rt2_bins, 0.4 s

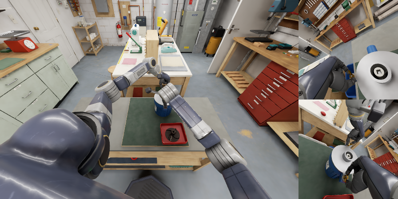R 524 181 190, 0 1 -100, 98 20 0, 5, tips 6 32 123, 17 60 125, 6 44 65, -9 41 57, -21 40 52. L 684 267 190, 1 0 -100, -77 63 -1, 6, tips 24 -33 124, 15 -64 126, 7 -44 71, -10 -40 63, -21 -39 57. Base. Head 31 46. Camera 105 47 686, 59 36 -72, 52 -85 0

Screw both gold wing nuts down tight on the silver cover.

0 127 129 128 130 127 130 255 128 128 128 128 128 128 128 129 127 127 129 128 128 128 128 129 129 128 127 128 131 255 128 128 128 128 128 128 128 128 126 128 128 126 128 128 127 128 128 128 128 128
